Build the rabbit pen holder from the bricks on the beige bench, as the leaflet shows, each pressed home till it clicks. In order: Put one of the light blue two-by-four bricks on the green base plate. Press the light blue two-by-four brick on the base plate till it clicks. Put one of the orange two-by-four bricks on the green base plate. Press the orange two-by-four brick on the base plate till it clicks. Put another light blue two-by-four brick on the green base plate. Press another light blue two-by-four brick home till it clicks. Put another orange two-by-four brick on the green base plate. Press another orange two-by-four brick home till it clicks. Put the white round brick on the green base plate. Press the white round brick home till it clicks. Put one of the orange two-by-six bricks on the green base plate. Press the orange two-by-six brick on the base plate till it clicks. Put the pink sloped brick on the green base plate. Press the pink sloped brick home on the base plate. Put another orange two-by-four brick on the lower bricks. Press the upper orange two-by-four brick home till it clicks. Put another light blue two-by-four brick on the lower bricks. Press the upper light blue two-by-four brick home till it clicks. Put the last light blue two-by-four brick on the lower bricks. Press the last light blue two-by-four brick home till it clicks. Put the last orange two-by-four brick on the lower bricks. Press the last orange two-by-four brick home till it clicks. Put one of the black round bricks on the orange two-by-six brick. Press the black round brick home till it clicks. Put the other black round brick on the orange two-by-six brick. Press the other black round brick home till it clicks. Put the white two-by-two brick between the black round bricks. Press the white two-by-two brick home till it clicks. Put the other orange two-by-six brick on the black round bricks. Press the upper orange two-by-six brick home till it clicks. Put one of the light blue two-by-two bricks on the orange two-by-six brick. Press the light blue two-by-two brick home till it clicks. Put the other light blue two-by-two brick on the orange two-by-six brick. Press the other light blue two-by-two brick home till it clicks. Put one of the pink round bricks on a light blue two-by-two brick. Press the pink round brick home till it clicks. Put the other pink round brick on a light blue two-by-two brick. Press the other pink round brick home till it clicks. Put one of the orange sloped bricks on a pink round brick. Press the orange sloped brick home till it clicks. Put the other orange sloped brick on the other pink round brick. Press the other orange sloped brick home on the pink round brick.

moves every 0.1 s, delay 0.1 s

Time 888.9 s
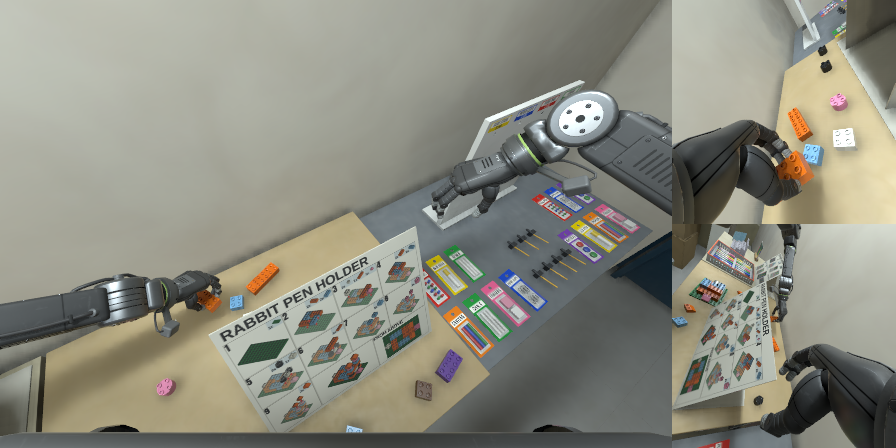C552 R553593330500600500400500508051t513508605i520571605m506571605r492534555l482533550e618560271 L423653314500600499452499412026t512481604i520443605m506442605r492464547l482465543e371561253 E500552

Lt502484496i499508498m499508497 B489494518
Lt502486497i499507498m500507498 B483490529
L501498497t501487497m500506498 B476487539
Lt502482496i499508498m500508498 B471484549
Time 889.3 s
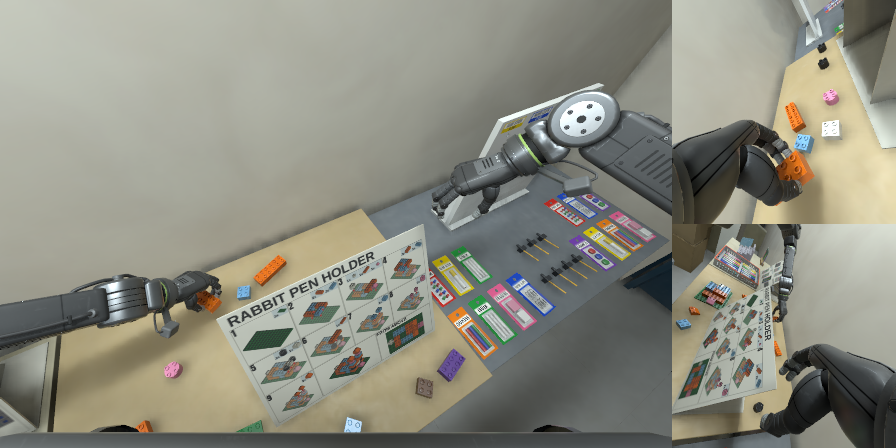C552 R553593329500600500400500508051t513508605i520571605m506571605r492534555l482533550e619560269 L423653313500600499452499412027t512482604i520443605m505442605r492464547l482465543e371561255 E500552

Lt503474492i498512497m499512496 B466481557
Lt503468488i498515495m499515494 B462478564
Lt503470489 B459475570
B457474575
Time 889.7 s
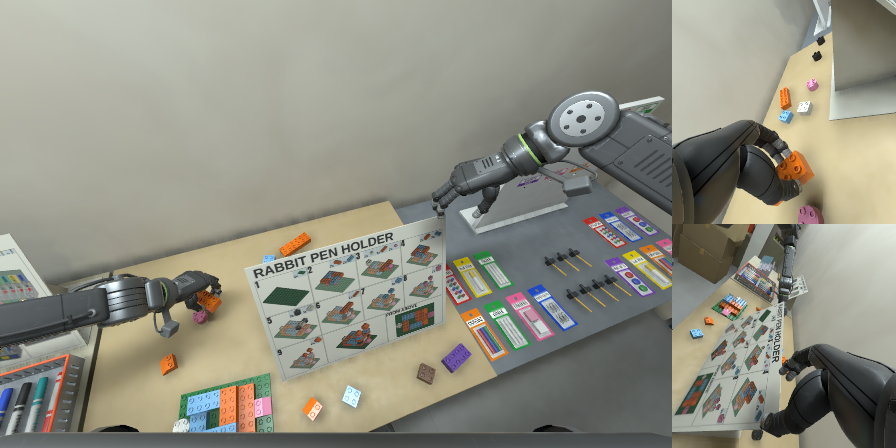C552 R554592330500600500400500508051t513508605i520571605m506571605r492534555l482533550e619560269 L423653314500600499452499412026t512481604i520442605m505442605r492464547l482465543e371561258 E500552

Lt503472491i498515496m500514495 B455473578
Lt502475492i499513496m500512495 B453472579
Lt502478493i499511497m500511496 B453472579
Lt501481495i499510498m500509497 B455473577
